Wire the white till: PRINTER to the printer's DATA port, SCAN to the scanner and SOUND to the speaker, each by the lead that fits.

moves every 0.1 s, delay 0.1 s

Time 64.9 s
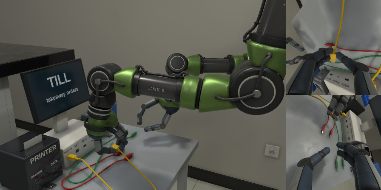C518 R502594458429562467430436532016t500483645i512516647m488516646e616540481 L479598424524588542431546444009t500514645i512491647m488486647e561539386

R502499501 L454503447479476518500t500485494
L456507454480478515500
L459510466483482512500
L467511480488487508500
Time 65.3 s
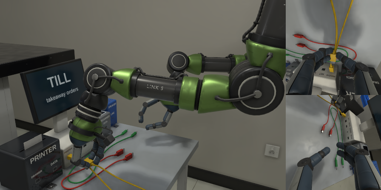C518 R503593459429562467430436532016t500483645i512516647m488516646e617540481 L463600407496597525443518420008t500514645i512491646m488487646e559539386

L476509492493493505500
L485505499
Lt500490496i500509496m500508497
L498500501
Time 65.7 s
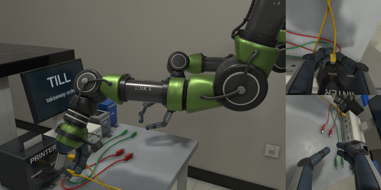C518 R503593459429562467430436532016t500483645i512516647m488516646e617540481 L453603402488598513452506413008t500514645i512491646m488487646e552537388

hold
hold
L497499502501499498500
L494499504502498497500
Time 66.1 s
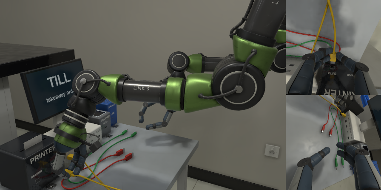C518 R503593459428562467430436532016t500483645i512516647m488516646e617540481 L453603402487598513452505413009t500514645i512491646m488486646e551537388

L491499505502498497500
L491499505
L492498504
L495499503
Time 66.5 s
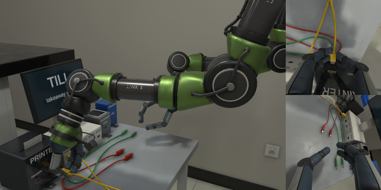C518 R503593459429562467430436532016t500483645i512516647m488516646e617540481 L450603403490598515453508412009t500514645i512491646m488486646e547536389

L496499503
L496499503
L496499503
L496498503
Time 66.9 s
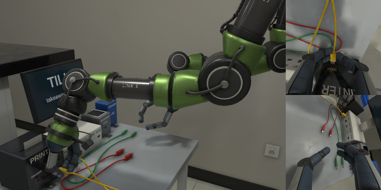C518 R503593459428562467430436532016t500483645i512516647m488516646e617540481 L448603404490598515454509412009t500514645i512491646m488486646e545535390

hold
Lt500489496i500510496m500509497
Lt500487495i500511495m500510496
L499499501t500485494i500513495m500512496
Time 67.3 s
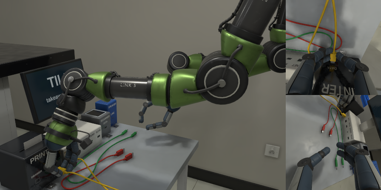C518 R503593459428562467430436532016t500483645i512516647m488516646e617540481 L447603405490598515454509412009t500514645i512491646m488486646e544535390

hold
Lm500512495
L498499502
L496499503
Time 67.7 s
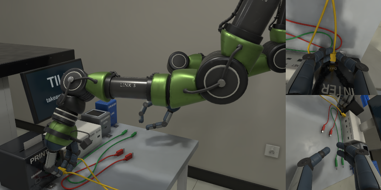C518 R503593459428562467430436532016t500483645i512516647m488516646e617540481 L447603405491598515454509412008t500514644i512491647m488486646e544535390

L494498504501499501500
L493497504
L493497505
L491497505
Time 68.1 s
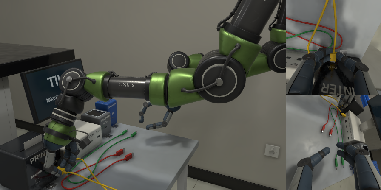C518 R503593459428562467430436532016t500483645i512516647m488516646e617540481 L446603405490598515454509412008t500514644i512491647m488486646e543534391

L491498505
hold
R500500500499500500500 L496499503
L500498501
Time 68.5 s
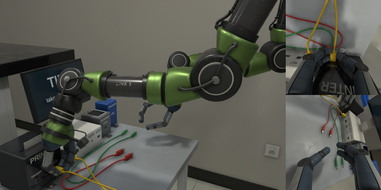C518 R503593459428562467430436532016t500483645i512516647m488516646e617540481 L445603406491598515454509411008t500514644i512491647m488486646e541533391

L502499500
L504499499
L504499499
hold
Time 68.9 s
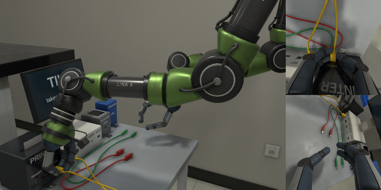C518 R503593459429562467430437533016t500483645i512516647m488516646e617540481 L445603406490598515454509412008t500514645i512491647m488486646e542534391

Lt500490496i500509496m500508497
Lt500489496m500509497
Lt500488495i500511495m500510496
Lt500486494i500512495m500511496
Li500512494m500512495
Lt500490496i500507496m500508497
Lt500499499i500497499m500500499
Lt500505501i500490500m500495500
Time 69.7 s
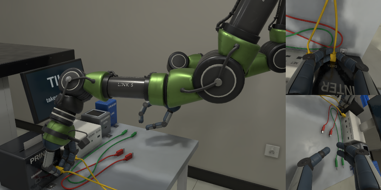C518 R503593459429562467430436533016t500483645i512516647m488516646e617540481 L446603406489598516454509412008t500514645i512491646m488486646e543534391

Lt500506501i500489500m500494500
Lt500506501m500495500
Li500496500
Lt500501500m500499500
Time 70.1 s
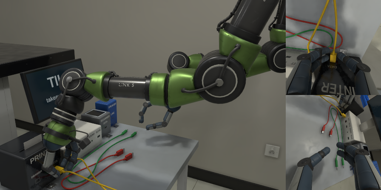C518 R503593459428562467430436533016t500483645i512516647m488516646e617540481 L446603405490598515454509412021t500520645i512481646m488481646e543534390

hold
hold
hold
R499498498501505497500i500499500 L503493499t500501500i500499500
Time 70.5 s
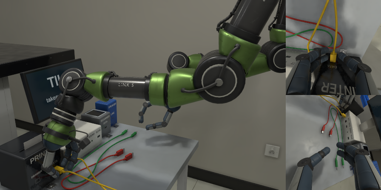C518 R503593459429562467430436533016t500483645i512516647m488516646e617540481 L446603405490598515454509412024t500521646i512480646m488480646e543534391

R496497496501511493500 L505487497502500500500
R491495493502519488500 L510478494508500498500
R488493490502525483500 L517472492516500495500
R485492488501529480500 L527471496525499491500
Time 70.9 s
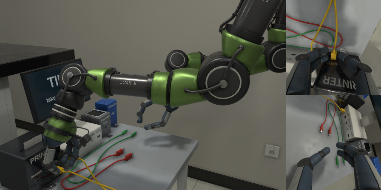C518 R501592457431570480430444544016t500483645i512516647m488516646e613539481 L449598404491597522455516412025t500522646i512479646m488480646e546535389

R485492487500530478500 L535473504531498489500
R484492487499530477500 L541477513535498487500
R484492488498530477500 L542480519535498487500
R484492488497529477500 L538484519531498488500
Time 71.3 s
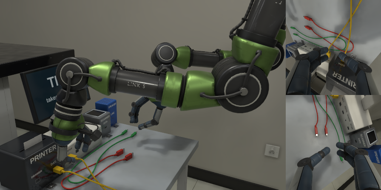C518 R495590453448585501437461567016t500483645i512515647m488516646e599537477 L461590408502583555461552424025t500522646i512479646m488480646e553537384

R484492489496529477500 L530488516524498491500
R484492489494528477500 L519492510516499494500
R483492490492527477500
R483492490491526478500
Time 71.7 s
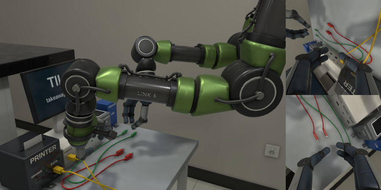C518 R491589450471595509452477584016t500483645i512515647m488516646e586532475 L468587412507570572467569436025t500522646i512479646m488480646e556538383

R484493491490524479500 L502499501
R487494493491520483500
R491495495492515487500
R495496497495509492500
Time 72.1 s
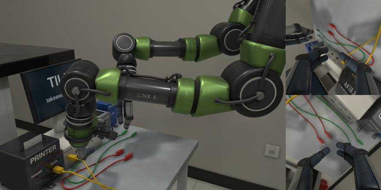C518 R486587447497600503474497596016t500483645i512515647m488516646e569522474 L468586412507568573468571437025t500522646i512479646m488480646e557538382

hold
hold
hold
hold
hold
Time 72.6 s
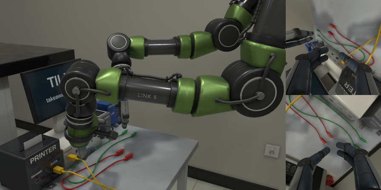C518 R485586446500600501478500597016t500483645i512515647m488516646e567521474 L468586412507568573468571437025t500522646i512479646m488480646e557538382

R501504501e499505500 L501504501e499505500
R502513501e499513500 L501512501e499513500
R502521500e499521500 L502521501e499521500
R502525500e499525500 L502525500e499526500
R501523500e499524500 L502523500e499525500
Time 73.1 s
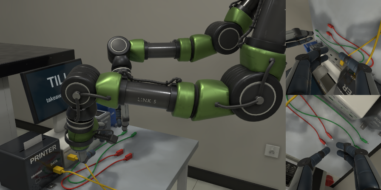C518 R485591446500600500478500597016t500483645i512515647m488516646e567526474 L468591412507568573468571437025t500522646i512479646m488480646e557544382

R501515500e499517500 L501515500e499518500
hold
hold
hold
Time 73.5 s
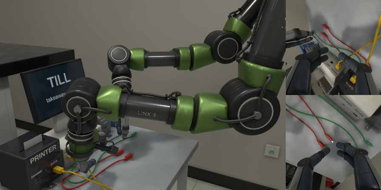C518 R485596446500600500478500597016t500483645i512515647m488516646e567531474 L468596412507568573468571437025t500522646i512479646m488480646e557548382

R502500501
hold
hold
R502507500500501499500
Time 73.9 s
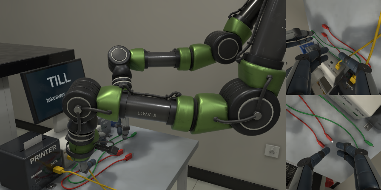C518 R485596446500600500478500597016t500483645i512515647m488516646e567531474 L468596412507568573468571437025t500522646i512479646m488480646e557548382

R502514499501501497500
R503520499501501496500
R503520499501500496500
R503515499
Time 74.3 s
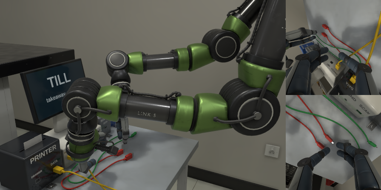C518 R485601446503600501478499598016t500483645i512515647m488516646e565529474 L468596412507568573468571437025t500522646i512479646m488480646e556548382

hold
hold
hold
hold
hold
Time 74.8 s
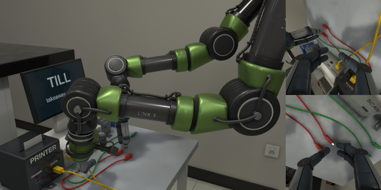C518 R486604446505600502478499598016t500483645i512515647m488516646e563528473 L468596412507568573468571437025t500522646i512479646m488480646e557548382

R502503501
R502507501500501500500
R502512501
R502514501
R502513501
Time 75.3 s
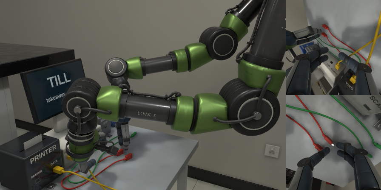C518 R486606446505600502479499598016t500483645i512515647m488516646e562527473 L468596412507568573468571437025t500522646i512479646m488480646e557548382

R502510500
R502506500
hold
hold
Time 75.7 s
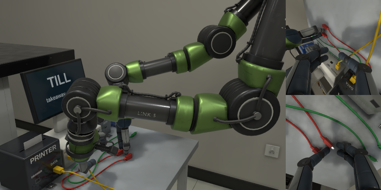C518 R486610446505600502479499598016t500483645i512515647m488516646e561526473 L468596412507568573468571437025t500522646i512479646m488480646e557548382

hold
Rt500504500i500495500m500496500
Rt500505500m500495500
Rt500505500i500494500
Rt500505500i500494500m500495500
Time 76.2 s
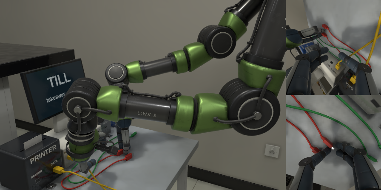C518 R486610446505600502479499598009t500487645i512512647m488512647e561526473 L468596412507568573468571437025t500522646i512479646m488480646e557548382

Rt500505500i500494500m500495500
Rt500505500i500494500m500495500
Rt500505500m500495500
R502496500501500500500t500502499i500498499m500499499
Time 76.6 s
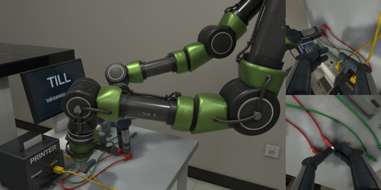C518 R486610446505600502479499598000t500492646i512507647m488506647e561526473 L468596412507568573468571437025t500522646i512479646m488480646e556548382

R502493500501499501500t500505497i500495497m500497498 L502499501
R502488500503496505500t500509495i500492496m500495497 L503499504499505500500
R502486500505492510500 L505498509499511499500
R503487500508488517500i500491496m500495498 L507496515499520498500
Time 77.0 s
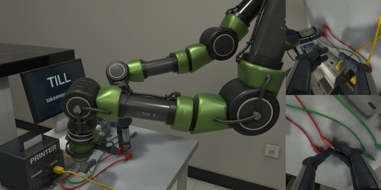C518 R486607446500600505476496597000t500494644i512507647m488504645e565529473 L469596413511569572465570438025t500522646i512479646m488480646e556548383

R505489500510484522500i500490496 L509495521498527498500
R505491500510482525500 L510495525498533498500
R505492500509480526500 L511495527497535498500
R504492500508478526500 L511495527497536498500
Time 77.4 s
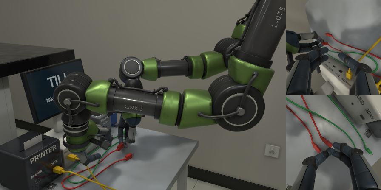C518 R486604446477597512463480591000t500494644i512507647m488503645e575536472 L471595419532569565450570449025t500522646i512479646m488480646e550547384

R504493501507477526500 L512494527497536498500
R504493501506476527500 L512494527497535498500
R504494501505475527500 L512495527497534498500
R504494502505474527500 L511495523497529499500
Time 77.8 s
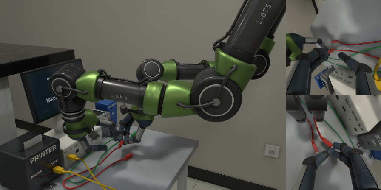C518 R486602446443582507449458575000t500494644i512507647m488503645e593545474 L476594429558570541435571473025t500522646i512479646m488480646e539543391

R502495503504474525500 L509496518498523500500
R502495503503478521500 L506497511499514500500
R501496502501482517500
hold
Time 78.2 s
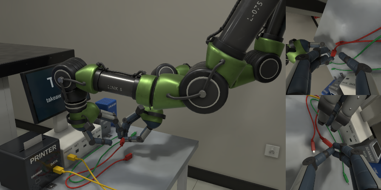C518 R486600446426567494444443560000t500494644i512507647m488503645e602547477 L478593433566570527431570485025t500522646i512479646m488480646e537541394

R501499501500494505500
hold
hold
hold
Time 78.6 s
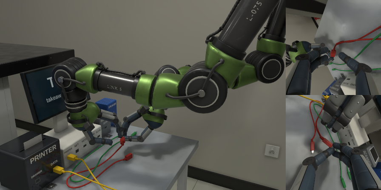C518 R486600446422562488443440556000t500494644i512507647m488503645e604548478 L478593433566570527431571486025t500522646i512479646m488480646e536541394

hold
L504504503503502499500
L507510506506505498500
L511515509508506498500
L514517511508506498500
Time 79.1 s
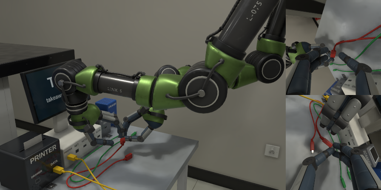C518 R486600446422562488443440556000t500494644i512507647m488503645e604548478 L479595434568568527431572491025t500522646i512479646m488480646e536541394

L514514510506504498500
L511510508
L507505505
Rt500506497i500489495
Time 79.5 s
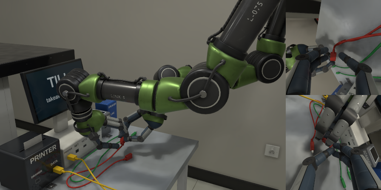C518 R486600446422562488443440556000t500494644i512507647m488503645e604548478 L483599437570565528433574498025t500522646i512479646m488480646e537542394

hold
L502500500
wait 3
Lt500495500i500503500m500504500
Li500504500
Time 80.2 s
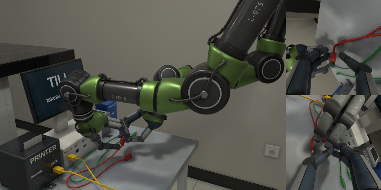C518 R486600446422562488443440556000t500494644i512506646m488503645e604548478 L483600437570565529433574498025t500522646i512479646m488480646e538542394

Lt500495500i500504500m500505500
Lt500495500i500504500m500505500
Lt500495500i500504500m500505500
Lt500499500i500504500m500502500
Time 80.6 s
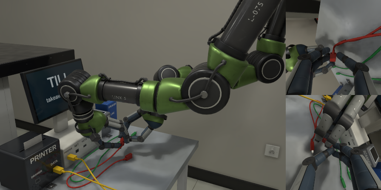C518 R486600446422562488443440556000t500494644i512506646m488503645e604548478 L483600437570565529433574498013t500515646i512485646m488485647e538542394

Li500504501m500500499
Li500504500m500500499
Li500505500
Li500506500
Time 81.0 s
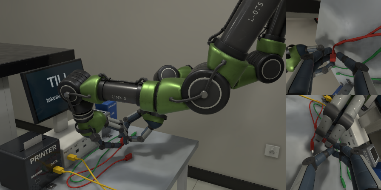C518 R486600446422562488443440556000t500494644i512506646m488503645e604548478 L483600437570565529433574498012t500516646i512489647m488484646e538542394

hold
Lt500495498i500502498m500502499
Lt500488496i500507496m500508498
Lt500483493i500511494m500512496
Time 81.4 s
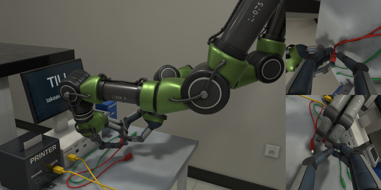C518 R486600446422562488443440556000t500494644i512506646m488503645e604548478 L483600437570565529433574498010t500515645i512490647m488485646e538542394

Lt500483493i500512495m500512496
hold
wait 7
Rt500504499i500493497m500498499
Rt500501500i500498499m500499500
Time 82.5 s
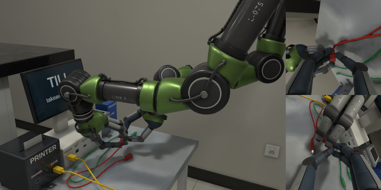C518 R486600446422562488443440556000t500494644i512506646m488503645e604548478 L483600437570565529433574498008t500513645i512490646m488486646e538542394

Rt500499500i500501500m500501500
Rt500498500i500503500m500503500
Rt500496500i500503500m500504500
Rt500494500i500506500m500506500
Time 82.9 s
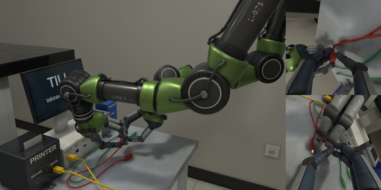C518 R486600447422562488443440556000t500492645i512509647m488504645e604548478 L483600437570565529433574498008t500513645i512490646m488486646e538542394

Rt500490500i500508499m500509501
Ri500506500m500508502
Rt500496501m500506502
Rm500504501
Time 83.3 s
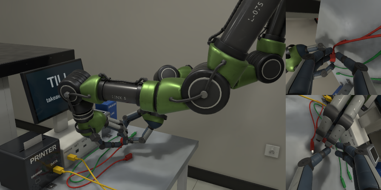C518 R486600446422562488443440556013t500484645i512515646m488512645e604548478 L483600437570565529433574498008t500513645i512490646m488486646e538542394

R502499500
R504496502
R510493504 L501499501500499501500
R520487508 L500499502499495504500
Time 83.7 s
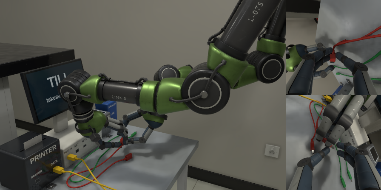C518 R487599447422562488443440556016t500483646i512516647m488516647e605548478 L483600437570565529432574498008t500513645i512490646m488486646e538542394

R532485509 L500499504498489509500
R543487509 L500500507496482514500
R549494508 L499500510495477518500
R545500506 L499499511493474520500
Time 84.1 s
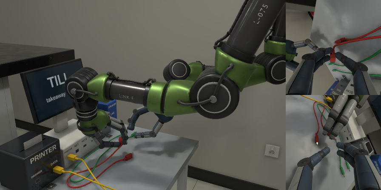C518 R498595450422562488443440556016t500483646i512516647m488516647e617550480 L482600439556574536425564484008t500513645i512490646m488486646e546545392

R535504504 L498499512491472521500
R521504502 L498500512489471521500
L497501513487471519500
L496501513485471518500
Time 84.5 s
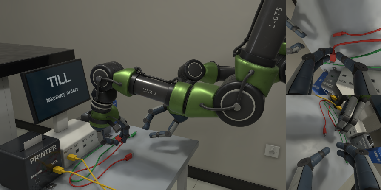C518 R507596451422562488443440556016t500483646i512516647m488516647e625550481 L481601443528587540422545456008t500513645i512490646m488486646e555548391

L496500514484470517500
L496500514482470515500
L496501514482471513500
L492502514484476510500
